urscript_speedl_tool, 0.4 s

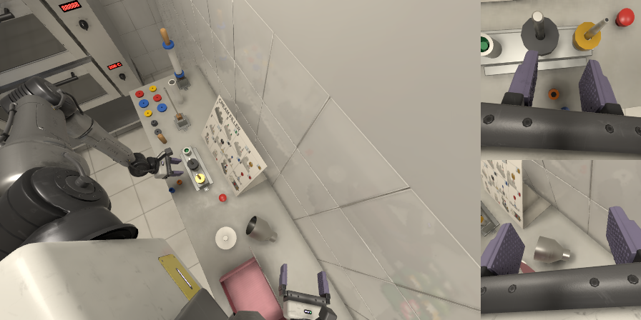R 174 615 -101, 16 35 92, 98 0 -18, 94. L -282 826 285, 66 73 18, 26 1 -97, 48. Base. Head 45 69. Camera 1009, 0 93 36, 100 0 0

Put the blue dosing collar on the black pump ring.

speedl(in_tool([0.000, 0.000, 0.000, 0.00, 0.00, 0.00]), a=5) # right
rq_move(0) # right
speedl(in_tool([-0.068, 0.024, -0.011, 0.47, 0.02, -0.49]), a=5) # left
rq_move(125) # left
set_base([0.000, 0.000, 0.000])
set_head([0.00, 0.00])
